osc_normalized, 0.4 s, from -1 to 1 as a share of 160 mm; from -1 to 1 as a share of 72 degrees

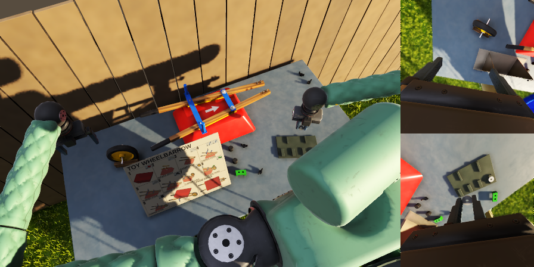R 473 -289 203, 0 0 -100, -55 -84 0, 23. L 628 601 403, 0 0 -100, 0 -100 0, 110. Base. Camera -5 283 1303, 49 -11 -87, -35 -93 -8

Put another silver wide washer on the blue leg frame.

[0.537, 0.364, 0.092, 0.003, 0.003, -0.296, 0.99, 0.003, 0.001, -0.002, 0.000, 0.000, 0.000, -1.00, 0.000, 0.000, 0.000]
